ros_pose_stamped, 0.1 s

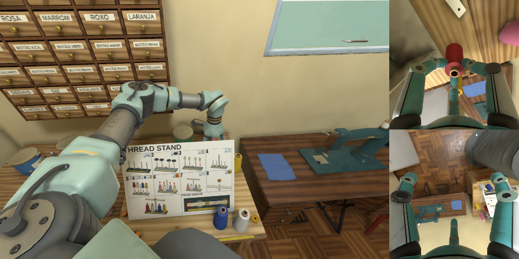R 337 -338 1405, 0 0 -100, 0 100 0, 142, tips 0 -82 147, 71 41 147, -71 41 147. L 577 281 985, 0 0 -100, 71 70 0, 33, tips 0 25 146, 20 -11 146, -22 -12 146. Base. Camera 97 47 1535, 63 43 -65, 57 -82 0
right_pose: {position: {x: 0.3369, y: -0.3384, z: 1.4046}, orientation: {x: 0.000, y: -1.000, z: 0.000, w: 0.002}}
right_gripper: {position: 0.1421}
right_thumb: {thumb_x: 0.0000, thumb_y: -0.0818, thumb_z: 0.1467}
right_index: {index_x: 0.0707, index_y: 0.0408, index_z: 0.1467}
right_middle: {middle_x: -0.0707, middle_y: 0.0408, middle_z: 0.1467}
left_pose: {position: {x: 0.5768, y: 0.2808, z: 0.9846}, orientation: {x: 0.385, y: 0.923, z: -0.001, w: 0.002}}
left_gripper: {position: 0.0327}
left_thumb: {thumb_x: 0.0000, thumb_y: 0.0247, thumb_z: 0.1458}
left_index: {index_x: 0.0202, index_y: -0.0113, index_z: 0.1461}
left_middle: {middle_x: -0.0220, middle_y: -0.0124, middle_z: 0.1460}
base: {forward: 0.0000, left: 0.0000, turn_left: 0.000}

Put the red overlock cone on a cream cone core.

right_pose: {position: {x: 0.3363, y: -0.3384, z: 1.4047}, orientation: {x: 0.000, y: -1.000, z: 0.000, w: 0.002}}
right_middle: {middle_x: -0.0707, middle_y: 0.0408, middle_z: 0.1468}
left_pose: {position: {x: 0.5494, y: 0.3081, z: 1.0376}, orientation: {x: 0.385, y: 0.923, z: 0.001, w: -0.003}}
left_gripper: {position: 0.0172}
left_thumb: {thumb_x: 0.0000, thumb_y: 0.0127, thumb_z: 0.1414}
left_index: {index_x: 0.0052, index_y: -0.0028, index_z: 0.1391}
left_middle: {middle_x: -0.0060, middle_y: -0.0039, middle_z: 0.1390}
base: {forward: 0.0000, left: -0.0001, turn_left: -0.001}
